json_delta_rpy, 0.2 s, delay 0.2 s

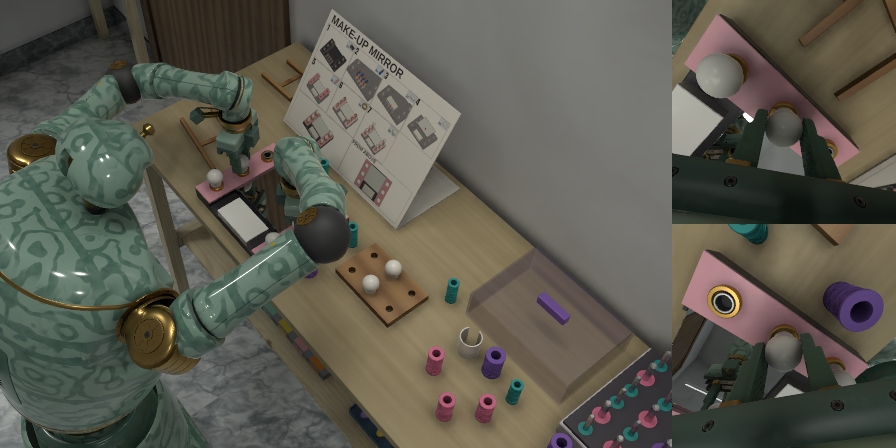R 529 -69 67, 0 0 -100, -65 -76 0, 34. L 528 151 68, 0 0 -100, 85 52 0, 34. Base. Camera -62 -946 1438, 38 48 -79, 79 -61 0

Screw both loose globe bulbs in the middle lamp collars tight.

{"right": {"position": {"x": 0.1, "y": 0.4, "z": 0.1}, "rotation": {"roll": -0.1, "pitch": 0.4, "yaw": -0.1}, "grip": 0.42}, "left": {"position": {"x": 0.5, "y": -0.4, "z": 0.0}, "grip": 0.42}, "base": {"forward": 0.1, "left": -0.1, "turn_left": 0.0}}
